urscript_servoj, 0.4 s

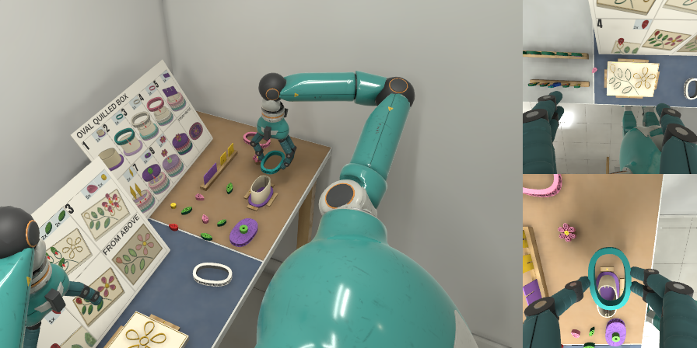R joints 99 123 -61 119 -68 89 21, 379 -444 92, 0 -1 -100, -100 -6 0, 53, tips 0 -35 145, 12 35 146, -12 35 146. L joints 147 91 -71 109 -55 116 -31, 400 277 260, 0 0 -100, 0 -100 0, 126, tips 0 75 145, 12 -74 147, -12 -74 147. Torso joints 313. Base. Camera -52 467 915, 34 -67 -66, -89 -45 -1
servoj([1.7293, 2.1487, -1.0572, 2.0713, -1.1867, 1.5514, 0.3636]) # right
rq_move(147) # right
set_thumb([0.000, -0.035, 0.145]) # right
set_index([0.012, 0.035, 0.146]) # right
set_middle([-0.012, 0.035, 0.146]) # right
servoj([2.5705, 1.5880, -1.2460, 1.9013, -0.9592, 2.0162, -0.5347]) # left
rq_move(0) # left
set_thumb([0.000, 0.075, 0.145]) # left
set_index([0.012, -0.074, 0.147]) # left
set_middle([-0.012, -0.074, 0.147]) # left
set_torso([0.313])
set_base([0.000, 0.000, 0.0000])

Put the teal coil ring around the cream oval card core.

servoj([1.7204, 1.9972, -0.9573, 2.1633, -1.2015, 1.5792, 0.6448]) # right
rq_move(177) # right
set_thumb([0.000, -0.022, 0.142]) # right
set_index([0.012, 0.024, 0.144]) # right
set_middle([-0.012, 0.024, 0.144]) # right
servoj([2.5710, 1.5882, -1.2456, 1.9021, -0.9583, 2.0159, -0.5336]) # left
